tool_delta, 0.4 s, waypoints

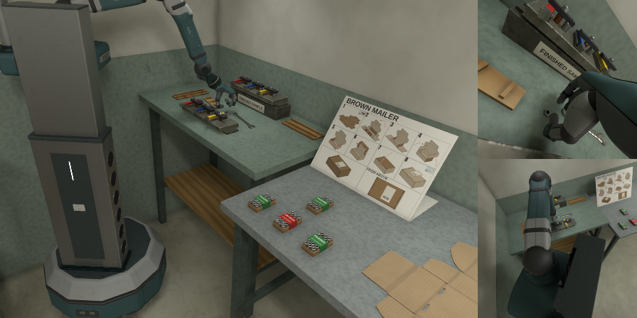R -31 662 1638, 3 100 -1, 93 -2 37, 13, tips 17 27 106, 17 66 107, 6 44 74. Base. Camera 1536, 2 50 87, 100 -4 0

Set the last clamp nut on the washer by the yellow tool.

R501499528499500500501t500499501i500501500m500500501 B500500500
